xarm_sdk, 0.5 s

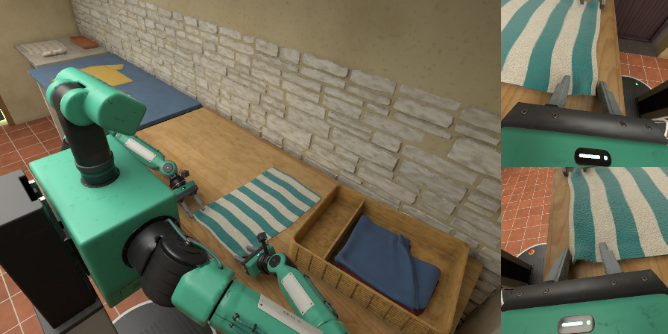R 379 -137 17, 3 84 -55, 100 0 5, 49. L 378 140 17, 2 -84 -55, -100 0 -5, 47. Base. Camera -73 -588 915, 57 55 -62, 72 -70 4
right.set_servo_cartesian([379.4, -136.8, 16.8, 175.0, -56.8, 94.1])
right.set_gripper_position(378)
left.set_servo_cartesian([377.8, 140.5, 16.8, -175.1, -56.6, -94.3])
left.set_gripper_position(363)
base.move(0.0, 0.0, 0.0)

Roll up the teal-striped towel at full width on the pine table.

right.set_servo_cartesian([376.7, -137.9, 11.7, 176.9, -55.8, 92.5])
right.set_gripper_position(266)
left.set_servo_cartesian([376.0, 140.5, 13.0, -177.5, -56.2, -92.2])
left.set_gripper_position(266)
base.move(0.0, 0.1, 0.0)
